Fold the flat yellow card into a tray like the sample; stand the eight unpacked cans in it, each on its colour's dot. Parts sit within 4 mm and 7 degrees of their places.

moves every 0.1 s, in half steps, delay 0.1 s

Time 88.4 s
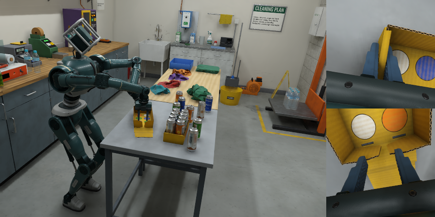C523 R475695656500600500600500507045e415617617 L483704722563578507510501401009e450624783

hold
hold
L499530506502500500511
L500518504501500506500
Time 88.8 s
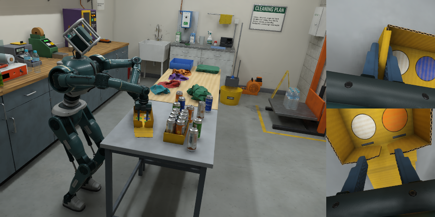C523 R475695656500600500600500507045e415617617 L483704722563577507510501401009e450625783

L502502502
L504488500e503486494
L504488500e503486494
Le500498496
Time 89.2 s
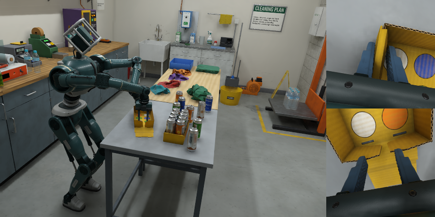C523 R475695656500600500600500507045e415617617 L483704722560580507510502401020e450623783

hold
hold
hold
hold
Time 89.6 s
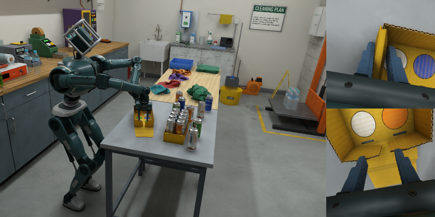C523 R475695656500600500600500507045e415617617 L483704722561579507510502401020e450623783

L500500500502500500496
hold
L500500500500500500496
hold
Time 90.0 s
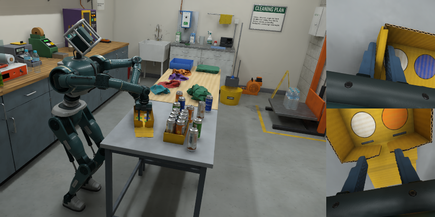C523 R475695656500600500600500507045e415617617 L483704722561579508510502401013e450623783

L500500500500500500497
hold
L500500498500500500497
hold
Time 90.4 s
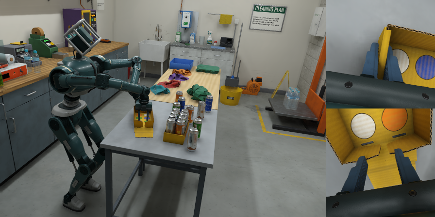C523 R475695656500600500600500507045e415617617 L483704722561579508510502401009e450623783

L500502500
L500506500
L500512500
L502518502500500498500
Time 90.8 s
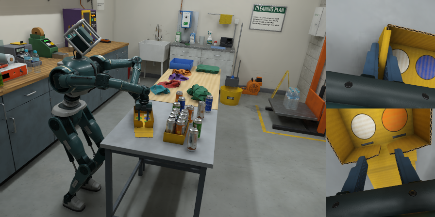C523 R475695656500600500600500507045e415617617 L483704722561579507510501401009e450623783

L502524504502500496500
L501534506503500492500
L503540508503500492500
L503542508503500494500
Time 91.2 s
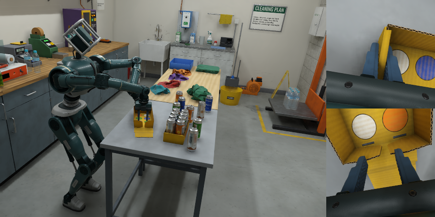C523 R475695656500600500600500507045e415617617 L483704722563577507510501401009e450624783

hold
hold
hold
hold
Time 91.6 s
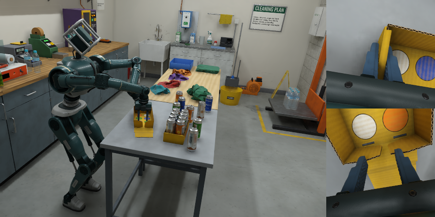C523 R475695656500600500600500507045e415618617 L483704722563577507510501401009e450625783

hold
hold
L503542508503502494509
L503542508503500492500
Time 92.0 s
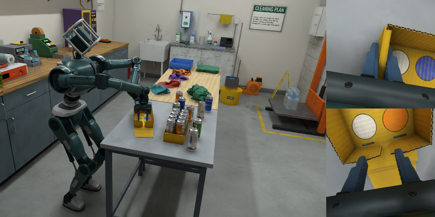C523 R475695656500600500600500507045e415618617 L483704722563577507510501401009e450625783

hold
L505536511503500488500
hold
hold
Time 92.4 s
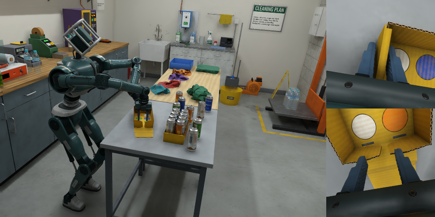C523 R475695656500600500600500507045e415618617 L483706721562579506510500400018e450625783

hold
hold
L503520510507500493503
L501508506506500499500
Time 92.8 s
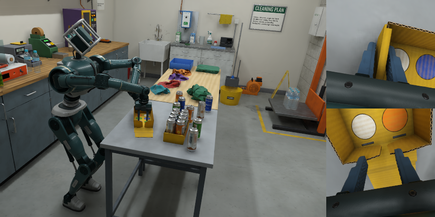C523 R475695656500600500600500507045e415618617 L483706721561579506510500400018e450625783

L502494504504500496500e503490490
R500500500 L504484502e503486494
L504486500e500496496
Le500502498
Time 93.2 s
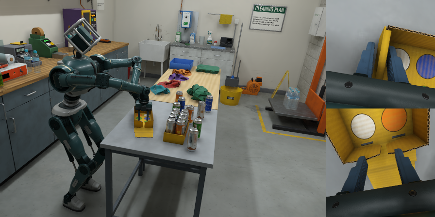C523 R475695656500600500600500507045e415617617 L482704722559580507510502400021e450623783

hold
hold
L498500500500500500496
hold
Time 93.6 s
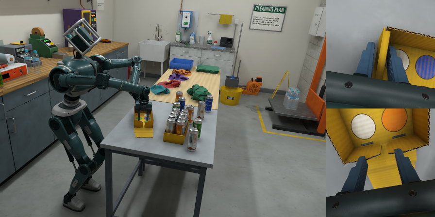C523 R475695656500600500600500507045e415617617 L483704722561579507510502400021e450623783

L500500500500500500496
hold
L500502500500500500496
hold
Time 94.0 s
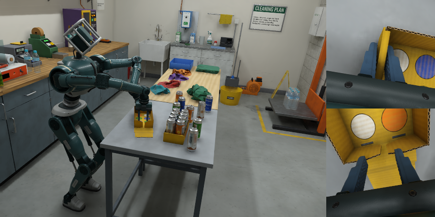C523 R475695656500600500600500507045e415617617 L483703722561579507510502400010e450623783

L500502500500500500497
hold
hold
L500508500
L500514500
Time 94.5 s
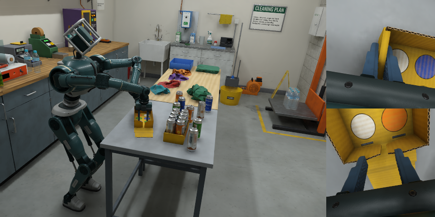C523 R475695656500600500600500507045e415617617 L483703722561579507510502400009e450623783

L502522502500500498500
L502532504500500496500
L501540506501500494500
L503546508503500492500
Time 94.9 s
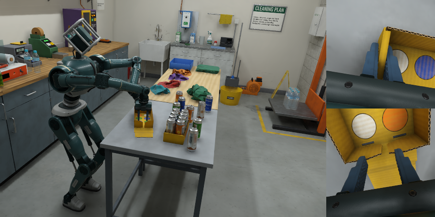C523 R475695656500600500600500507045e415617617 L483704722563578507510501401010e450623783

L501546508
L501544508502500500505
hold
hold
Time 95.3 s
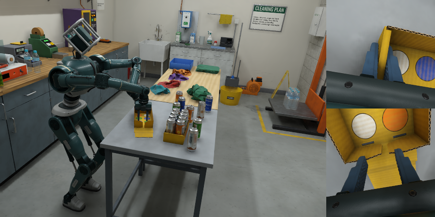C523 R475695656500600500600500507045e415617617 L483705722564577508510501401010e450625782

hold
hold
R502486500 L501530506
R496472500 L495524506502500500500
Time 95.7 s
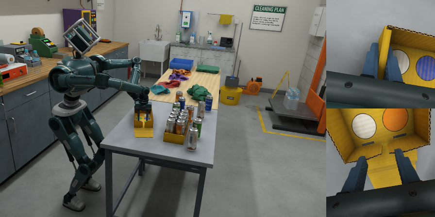C523 R475695656500600500600500507045e415617617 L483705722563577507510501401009e450625782

R478474498500496500500 L470522503
R464486494500494500500 L444522500e506514485
R472494495 L452522501
L481522504
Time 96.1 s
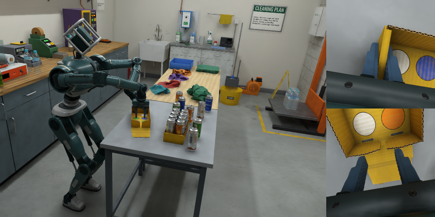C523 R470690655501600500600500509045e412613613 L476705721563577507510501401009e451625782

R500502500500500502500
hold
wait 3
R504500500
R506500501
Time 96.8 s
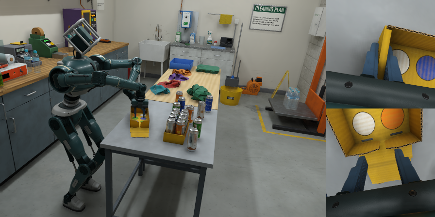C523 R469690655500600500600500510045e412612612 L476705721563577507510501401009e451625781

hold
hold
hold
R505514470 L497520506
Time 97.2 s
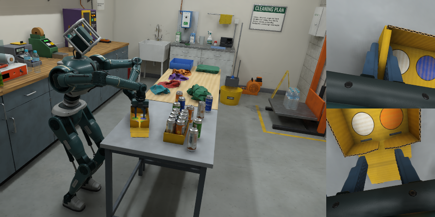C523 R469690655500600500600500510045e412612612 L476705721563577507510501401009e451625781

R508528445 L497518506
R507552452
R504564484500500500509
R500550522500500500500
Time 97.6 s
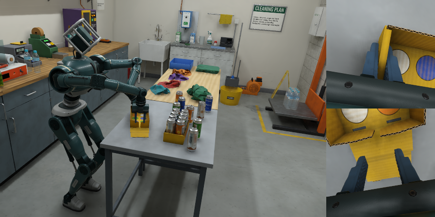C523 R471697647500600500600500509047e411616609 L476705721563577507510501401009e451625781

R499522550500500500517
R496504558
R496500552500500500519
R497500546
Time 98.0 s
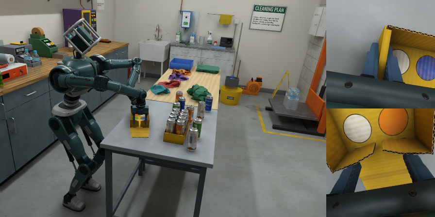C523 R470702656500600500600500509072e414619613 L476705721563577507510501401009e451625781

R498500542502500500513
R498500536
R499502528e506492519
R500502516500500500500e504492515
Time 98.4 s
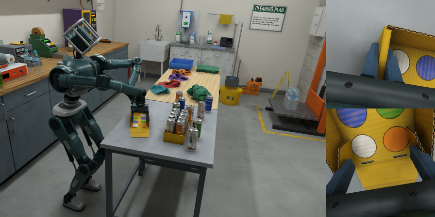C523 R469701664500600500600500509090e415619618 L476705721563577507510501401009e451625781

R501500506e502498504
hold
hold
hold
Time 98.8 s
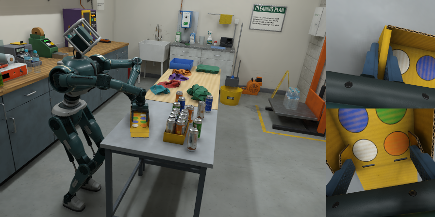C523 R469701665500600500600500509090e416619619 L476705721563577507510501401009e451625781

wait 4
R502500498500500500490
R504500482500500500490
R504498464500500500490
R506496442500500500483
R507494432500502500460
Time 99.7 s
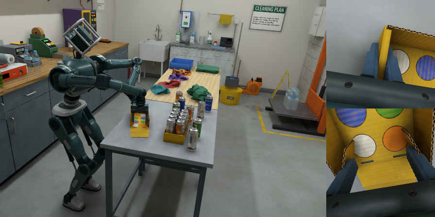C523 R469701662500600500600500509080e415618617 L476705721563577507510501401009e451625781

R506488442500516500460
R504482464500530500460
R503480476500538502460
R502480478500540502460
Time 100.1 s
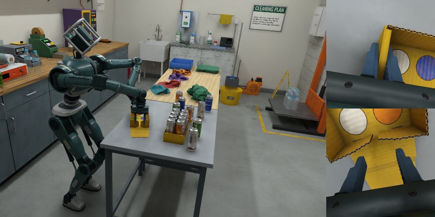C523 R470698650500600500600500498044e412617610 L476705721563577507510501401009e451625781

R504484478500540500465
R504488480498538500500
R502492484500538500500
R502492484500538500500
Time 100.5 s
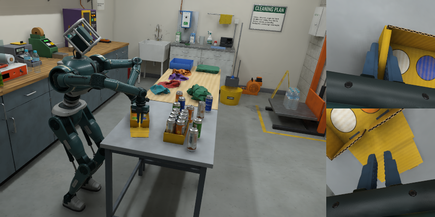C523 R471695646500600500595500470008e410615608 L476705721563577507510501401009e451625781

R502492484500540500500e498486500
R503494486500540500500
R503496488500538500500
R503496486500538500500
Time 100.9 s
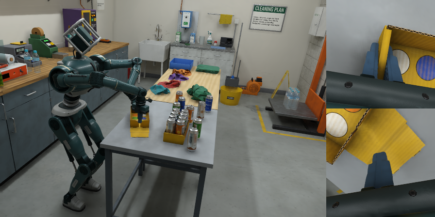C523 R471693643500600500583500444000e409612607 L476705721563577507510501401009e451625781

R503496486500538502500
R501496486500538502500
R501498488500540500500
R501498486500540500500
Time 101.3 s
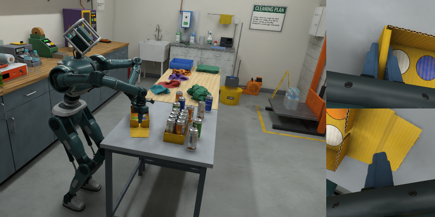C523 R471692640500600500564500423000e409611607 L476705721563577507510501401009e451625781

R503496488500538500500
R503496486500538500500
R503496486500538500500
R503496486500540500500
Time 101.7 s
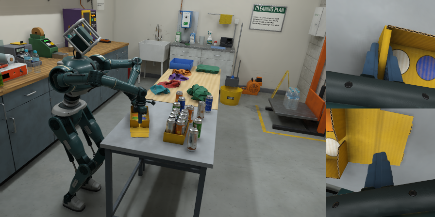C523 R471691637500600501540500408000e408610606 L476705721563577507510501401009e451625781

R501496488498538500500
R501498488498536500500
R503500494500522500500
R502500496
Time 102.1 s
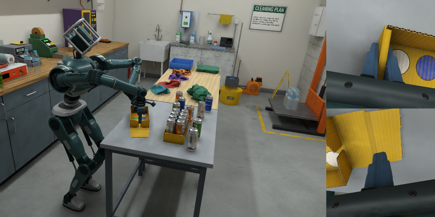C523 R472690634501600500513500401000e407609605 L476705721563577507510501401009e451625781

hold
hold
R505520472500500502500 L497522506
R508538445 L497524506
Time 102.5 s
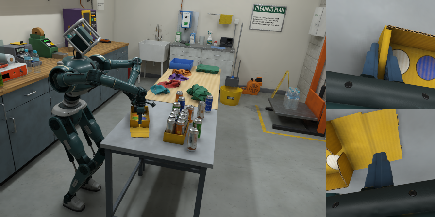C523 R472690634501600500509500400000e407609605 L476705721563577507510501401009e451625781

R507552432 L497526506
R508558441e500550482
R506568458e501560486
R504572478
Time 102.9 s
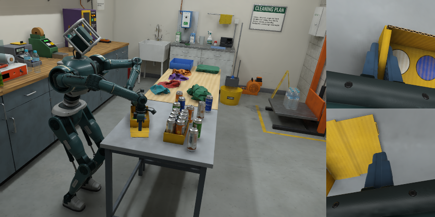C523 R473699622500600500509500400000e406616601 L476705721563577507510501401009e451625781

R503556492
R502534500
R501516506
R501506512
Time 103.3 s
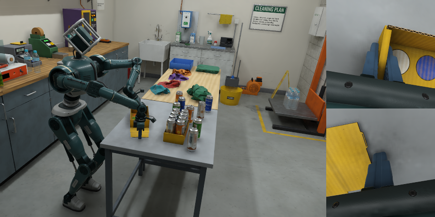C523 R474711619500600500509500400000e407625601 L476705721563577507510501401009e451625781

R500506518
R500504522500498502500
R500494520
R501482514
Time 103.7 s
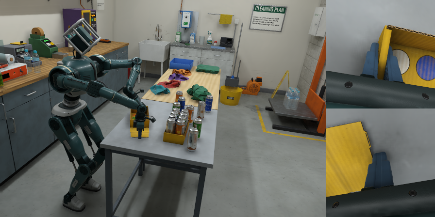C523 R473711621500600500509500400000e408625602 L476705721563577508510501401009e451625781

R500474516
R500472522
R501472526
R501474530
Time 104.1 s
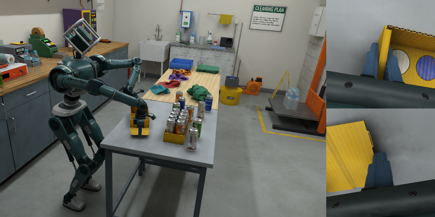C523 R473706622500600498509499400000e407622602 L476705721563577508510501401009e451625781

R501476532
R500478536
R500482540
R500488542
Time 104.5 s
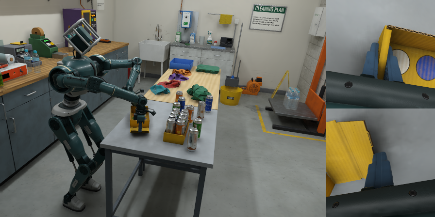C523 R473700625500600498509498400000e407618602 L476705721563577508510501401009e451625781

R498500542
R498510540
R498510536
R503510532
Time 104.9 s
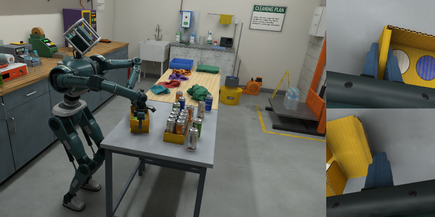C523 R472699633500600499510499400000e409617605 L476705721563577508510501401009e451625781

R522508516
R546504503
R559502496
R554502500
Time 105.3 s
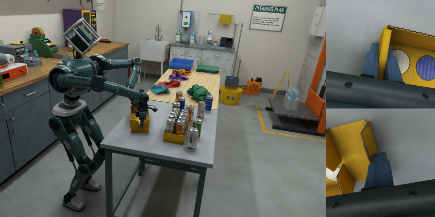C523 R476700637499600499510500400000e412619609 L476705721563577508511501401009e451625781

R535500508501500494500
R514496518501500486510
R504486521502500478500
R502478522503500474523
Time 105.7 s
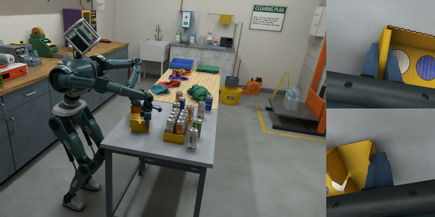C523 R483699638503600500510500400001e414622614 L476705721563577508511501401009e451625781

R500474518503500472500
R500474516503500472520e475454471
R500476518503500472500
R502480522503500472520
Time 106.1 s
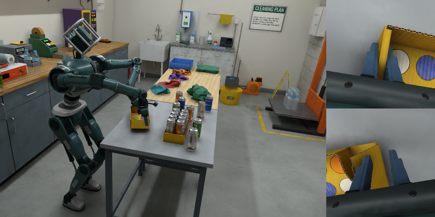C523 R483694641523597502510499400032e409613607 L476705721563577508511501401009e451625781

R499486526503500472500e484484482
R499490528503500472517e484494480
R499496530503500472500e488506481
R501500532503500474505e494518483
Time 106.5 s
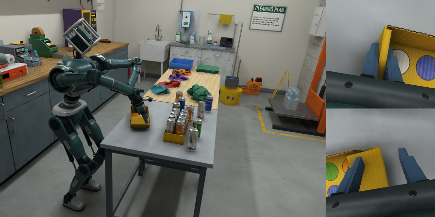C523 R482690646543590503509499400061e405608603 L476705721563577508511501401009e451625781

R501506532503500476500e499520490
R501510532502500478500e502518496
R501512530503500486500e508516505
R499514526500500496486e511512511
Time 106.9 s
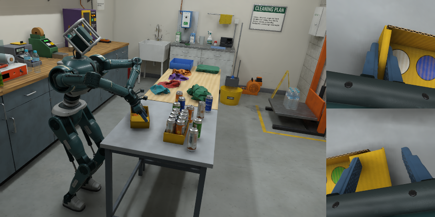C523 R482691653559580505509499400066e405612601 L476705721563577508511501401009e451625781

R500516522500500500500e511506513
R499516524500500500476
R502514520
R502514514500500502491
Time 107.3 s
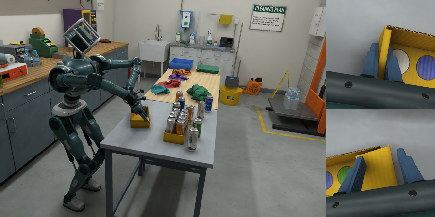C523 R481693658561579506509500400047e407614603 L476705721563577508511501401009e451625781

R501520508
R502528502500500502495
R502530498498500500500
R502532496498500500493
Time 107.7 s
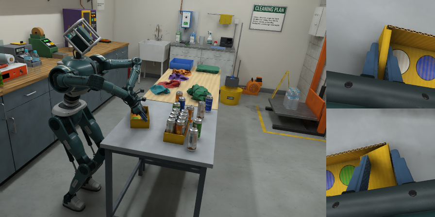C523 R481696661561579506509500400034e408616605 L476705721563577508511501401009e451625781

R503532492496502502500
R501532492498502502493
R504524484
R502518480
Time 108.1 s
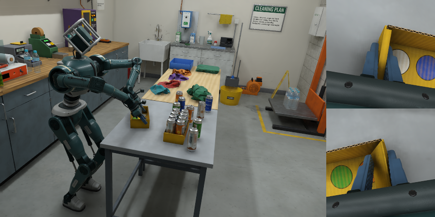C523 R481701659562579504508498400023e409620605 L476705721563578508511501401009e451625781

R502516480
R504510484496502502500
hold
R503508488
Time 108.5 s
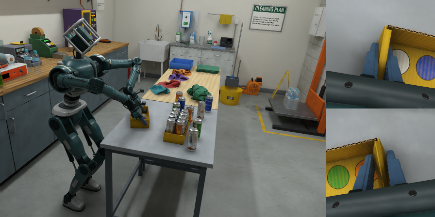C523 R482702658562579505509499400021e409621604 L476705721563578508511501401009e451625781

hold
hold
hold
hold
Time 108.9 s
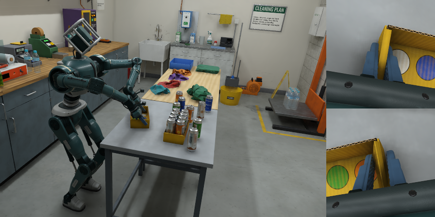C523 R482702658562579505509499400021e409621604 L476705721563578508511501401009e451625781

hold
hold
hold
hold
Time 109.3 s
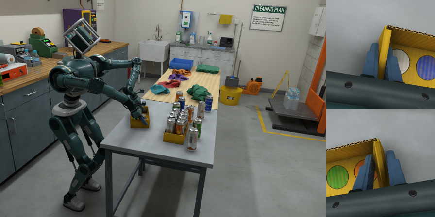C523 R482702658562579505509499400021e409621604 L476705721563578508511501401009e451625781

R502508496e503496506
R502508502498502502497e505496509
R502506502
R502504498498502500497
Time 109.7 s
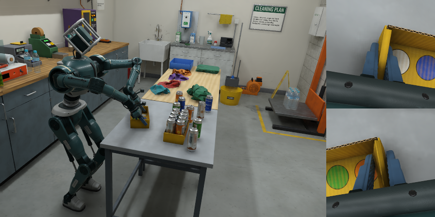C523 R481703658561579504508499400019e409620605 L476705721563578508511501401009e451625781

hold
R502502498498500500497
hold
R502504498498502502497
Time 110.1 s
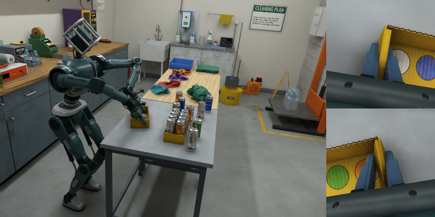C523 R481703658561579504508498400017e409621605 L476705721563578508511501401009e451625781

R502508498
R504514498498500500497
R504522498498500498500
R504532496498502496500
